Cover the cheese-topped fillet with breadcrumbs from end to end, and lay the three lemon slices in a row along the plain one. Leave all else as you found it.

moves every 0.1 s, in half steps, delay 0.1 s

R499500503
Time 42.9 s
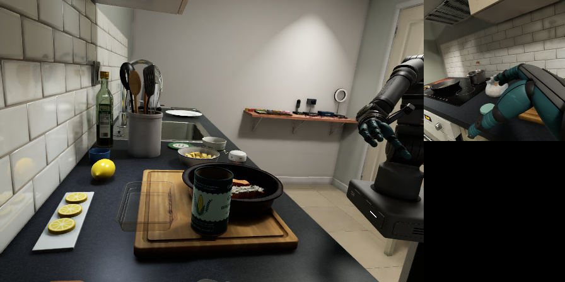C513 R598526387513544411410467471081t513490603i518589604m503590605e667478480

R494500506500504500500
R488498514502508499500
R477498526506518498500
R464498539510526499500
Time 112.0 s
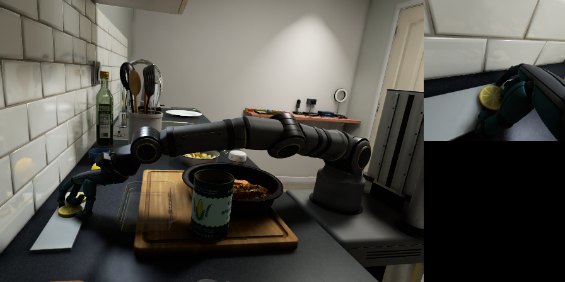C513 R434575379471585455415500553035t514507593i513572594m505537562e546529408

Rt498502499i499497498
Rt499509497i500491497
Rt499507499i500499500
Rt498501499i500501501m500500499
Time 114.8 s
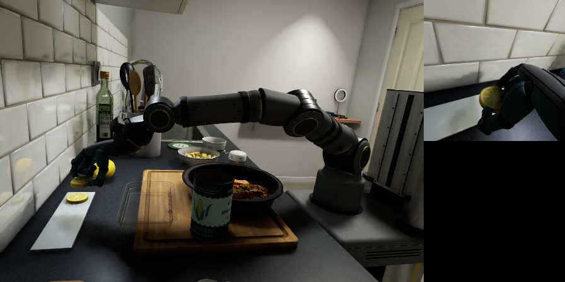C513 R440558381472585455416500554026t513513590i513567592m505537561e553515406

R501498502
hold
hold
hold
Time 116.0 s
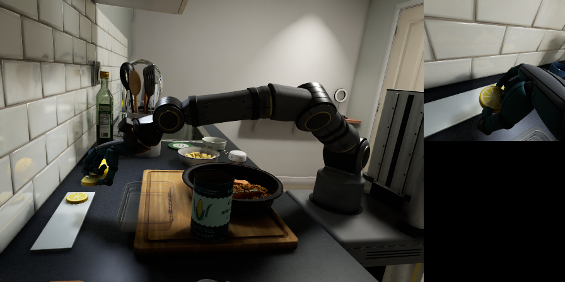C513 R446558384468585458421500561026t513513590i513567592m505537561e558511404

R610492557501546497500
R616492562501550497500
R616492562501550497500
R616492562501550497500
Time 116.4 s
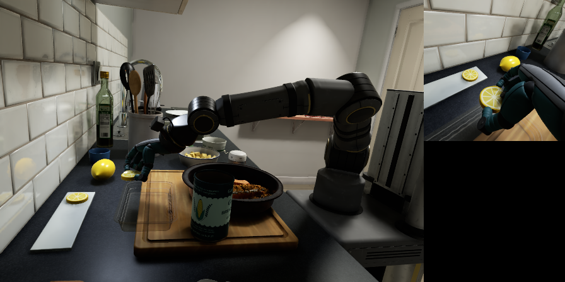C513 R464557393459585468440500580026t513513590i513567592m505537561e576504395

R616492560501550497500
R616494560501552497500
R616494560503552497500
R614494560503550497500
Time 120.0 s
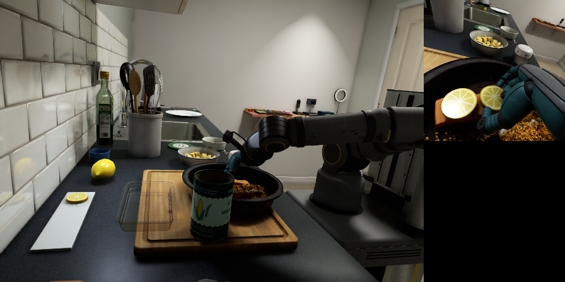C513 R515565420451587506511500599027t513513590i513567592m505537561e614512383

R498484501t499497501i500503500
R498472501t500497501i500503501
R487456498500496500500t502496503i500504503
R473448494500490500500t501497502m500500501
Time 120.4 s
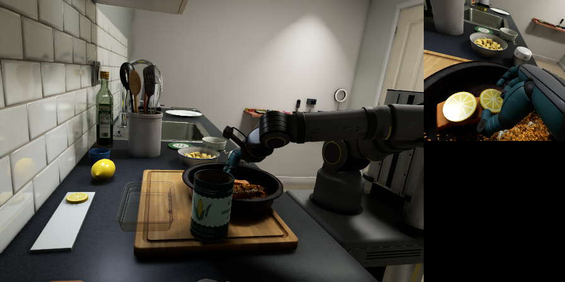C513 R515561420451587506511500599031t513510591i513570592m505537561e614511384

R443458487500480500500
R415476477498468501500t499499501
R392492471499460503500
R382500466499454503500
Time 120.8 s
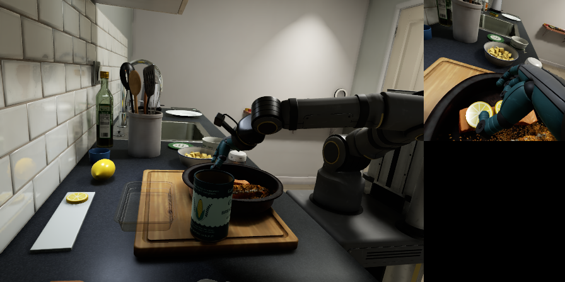C513 R505555417451587499498500600035t513507593i513573595m505537562e609508385

R378504465499454503500
R377504463499452503500
R375506464499452503500
R375506464499452503500
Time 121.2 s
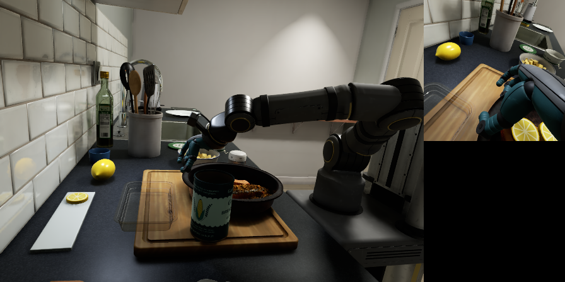C513 R484556411453587486472500596035t513507594i513573595m505537562e595504388

R375504464499452503500
R376504466499452503500
R376504466497452503500
R375504464497452503500
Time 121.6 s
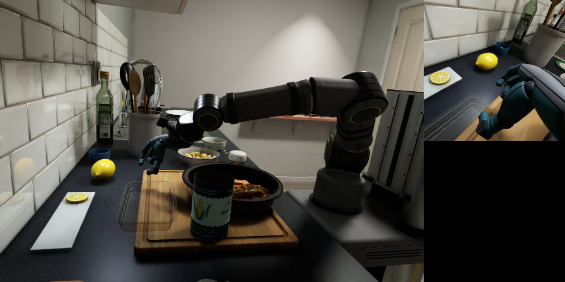C513 R463557404458587474447500585035t513507594i513573595m505537562e578503394

R373504463497452503500
R377510463499454503500
R392526471497462503500
R412546480497472503500
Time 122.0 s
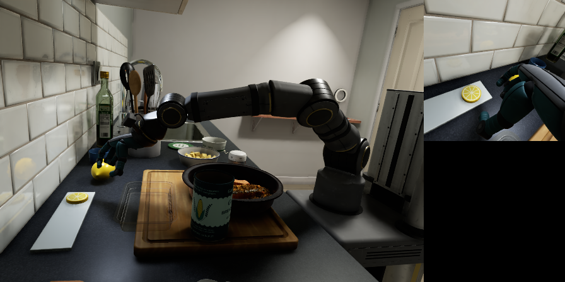C513 R443558397466587463426500567035t513507594i513573595m505537562e560508404

R441552487496482501500
R464550493
R484532497
hold
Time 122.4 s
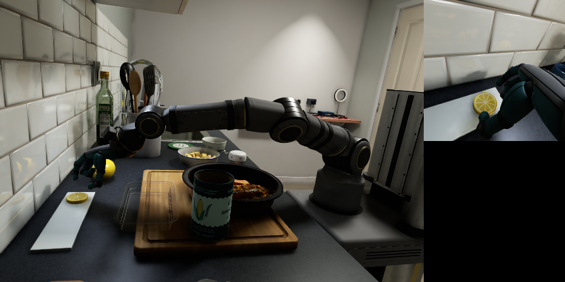C513 R433566395469586459420500560035t513507594i513573595m505537562e548520412

hold
R500502500
hold
hold
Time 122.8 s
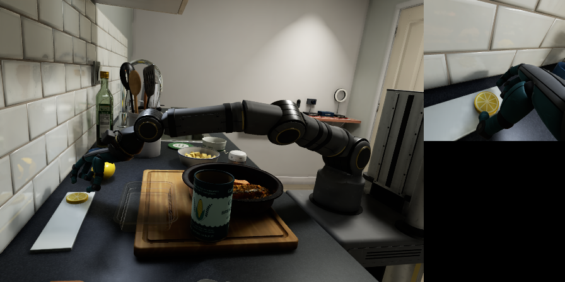C513 R432567395469586459420500559035t513507594i513573595m505537562e547522412

hold
hold
hold
hold
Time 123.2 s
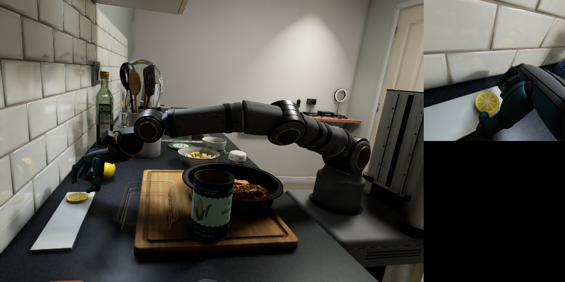C513 R432567395469586459420500559035t513507594i513573595m505537562e547522412

hold
R496512499
R493524498
R489536497
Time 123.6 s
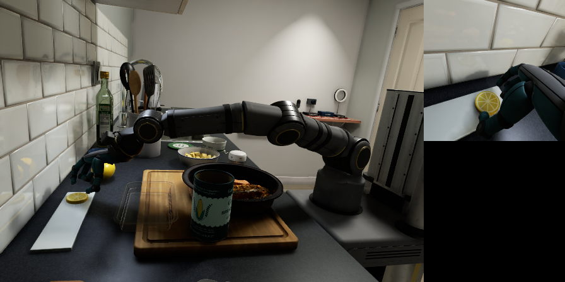C513 R432568394469586459420500559035t513507594i513573595m505537562e547522412

R489536497
R491534499
R496526499
hold
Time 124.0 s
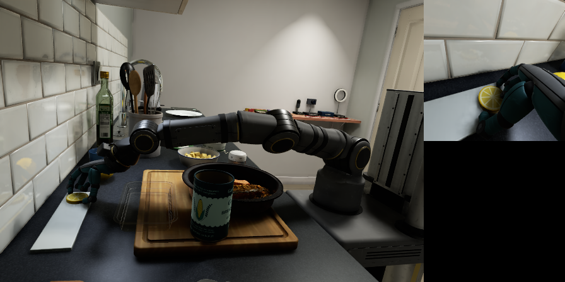C513 R430574394469586459420500559035t513507594i513573595m505537562e545528413

R500512500t501500500i500499500
hold
Rt500499500i499499500
hold
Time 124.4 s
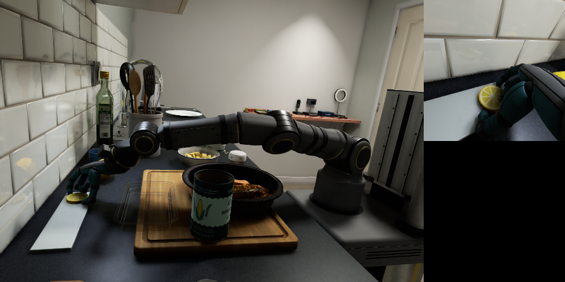C513 R430574394469585458420500559035t514507593i514572594m505537562e544528413

hold
R500510500
Ri498499500
hold
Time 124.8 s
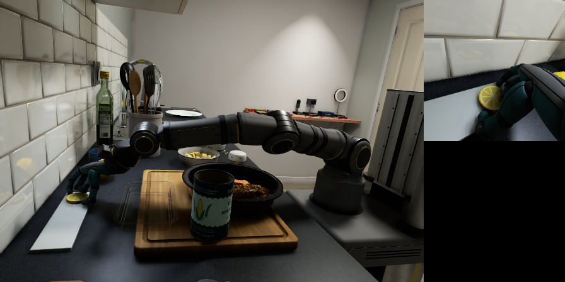C513 R430575394469585459419499559036t514506593i513572594m505537562e544528413

Rt499501499i499497498
Rt499508498i500492498
Rt499509499i500495500
Rt498502499i500500501
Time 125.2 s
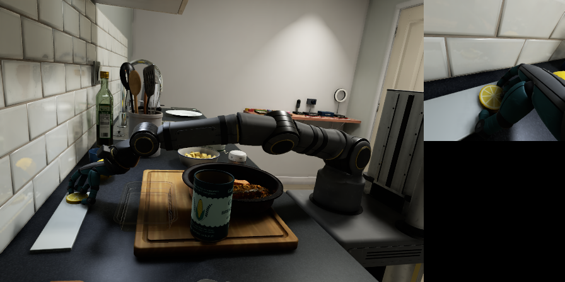C513 R430575394469586458419500559030t514509592i513568592m505537562e544529413

Rt499500499i500501499m500500499
Ri500501499
Rt499502499i500499499
hold
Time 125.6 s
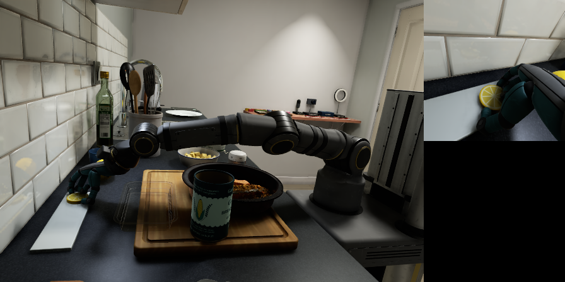C513 R430575394469586459420500559028t514511590i513568591m505537561e544529413

hold
hold
hold
hold
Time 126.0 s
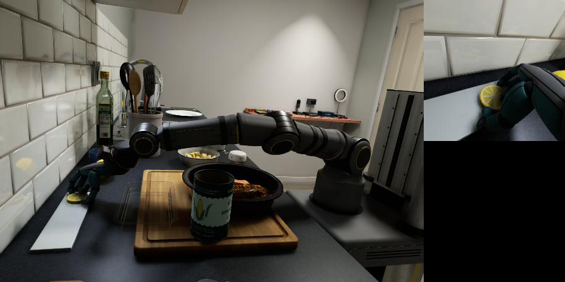C513 R430575394469586459420500559027t514513590i513567591m505537561e544529413

R501494502
R501484502
R505468503
R512454505
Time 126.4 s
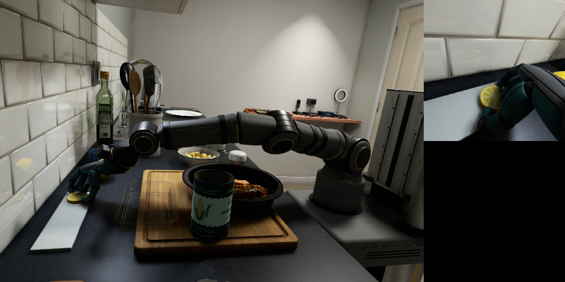C513 R430574394469586459420500559027t513513590i513567591m505537561e544528413

R521440506t501500500
R527434506
R527434506
R525442505
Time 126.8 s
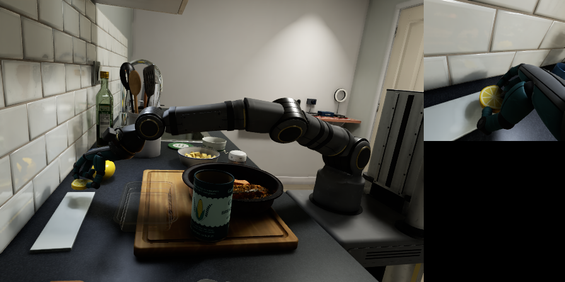C513 R434564394469586458420500559027t514513590i513567591m505537561e548521412

R516462505
hold
hold
R501498502
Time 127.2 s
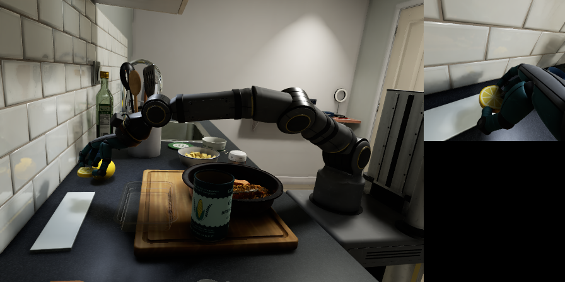C513 R436558395469586459420500559027t514513590i513567591m505537561e551514411

hold
hold
hold
hold
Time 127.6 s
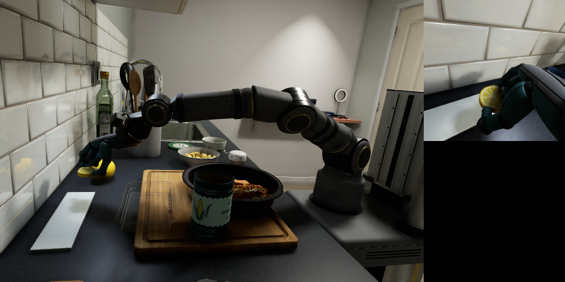C513 R437558395469586459420500559027t514513590i513567591m505537561e551514411

R501498502
hold
hold
hold
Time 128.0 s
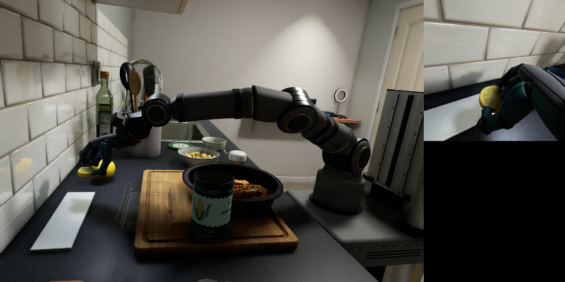C513 R437558395469586459420500559027t514513590i513567591m505537561e551514411

hold
hold
hold
hold
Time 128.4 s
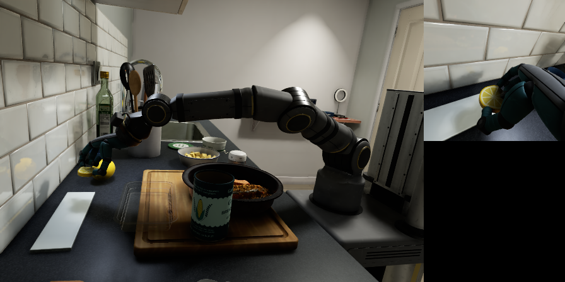C513 R437558395469586459420500559027t514513590i513567591m505537561e551514411

hold
hold
hold
hold
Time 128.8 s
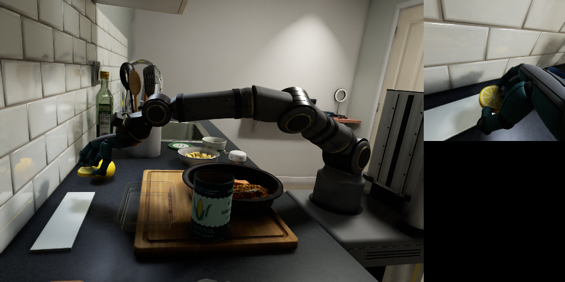C513 R437558395469586459420500559027t514513590i513567591m505537561e551514411

hold
hold
R516498505500506500500
R535498512500512500500
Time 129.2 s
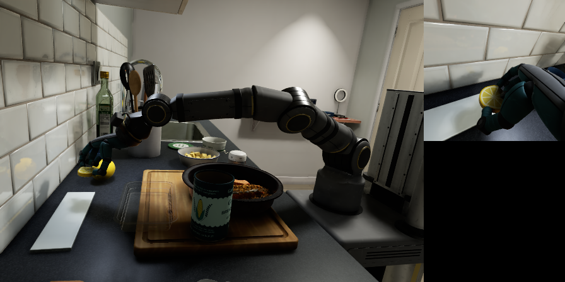C513 R437558395469586459420500560027t514513590i513567591m505537561e551514411

R563496520500522500500
R587494529502530499500
R608494537501538497500
R620494542501542497500e609458440
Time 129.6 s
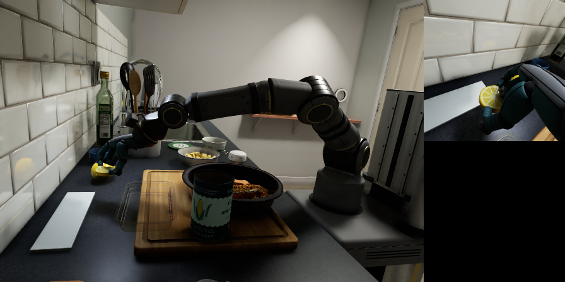C513 R447558398464586463428500569027t514513590i513567591m505537561e560507406

R625494544501544497500e612472442
R627494544501544497500
R629492543501546497500
R629492543501546497500
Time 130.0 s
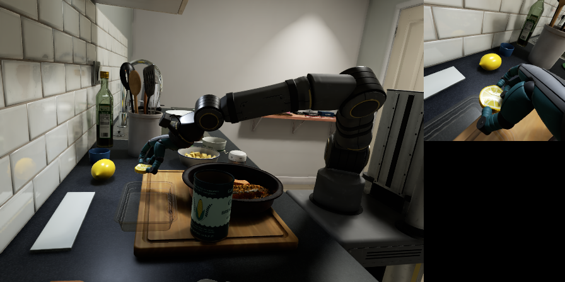C513 R468557405457586473447500585027t514513590i513567591m505537561e578500396

R627494544501546497500
R627494544501546497500
R627494544501546496500t499500500
R627492542501546496500
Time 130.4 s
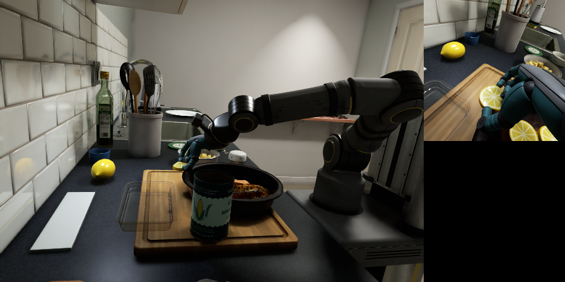C513 R490556413453587485471501596027t514513590i513567591m505537561e596501390

R625494542501544497500
R620494542503544497500
R613498538503542497500
R601504535501538497500
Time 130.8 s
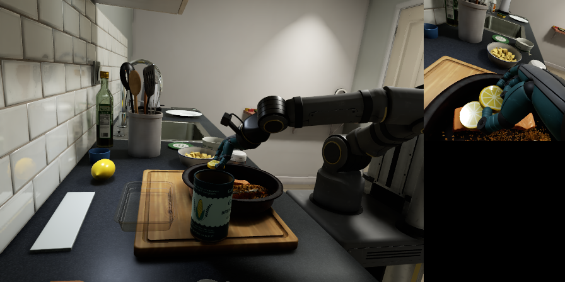C513 R511555420452587498496501600027t513513590i513567591m505537561e613504388

R582522526501530497500
R559538521501522497500
R536550514501514497500
R518550509
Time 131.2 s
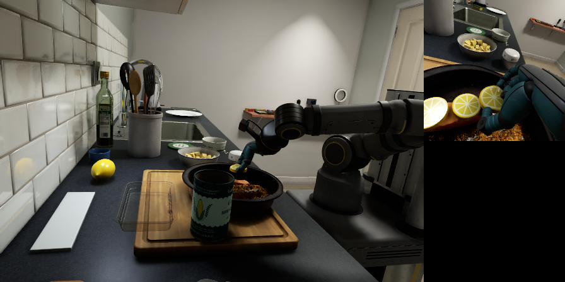C513 R525559425453588506513500599027t513513590i513567591m505537561e623510387

R506542505
R501532502t501500500
hold
hold
